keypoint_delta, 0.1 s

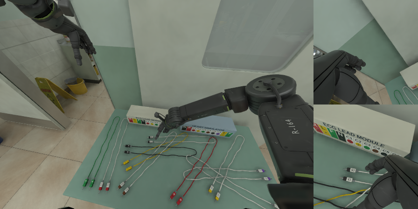R 8 548 305, -49 79 -37, 21 52 83, 81, tips 13 -11 103, 20 89 104, 5 90 105, -8 34 56, -18 33 50. L -246 142 378, 0 100 0, -1 0 -100, 81, tips 13 10 103, 18 -89 104, 3 -90 105, -11 -90 102, -24 -88 86. Base. Camera 694, 0 71 70, 100 0 0

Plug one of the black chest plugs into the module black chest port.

R481503506561561521540509547t500500500r500500500l499500501 L500500500 B500500500
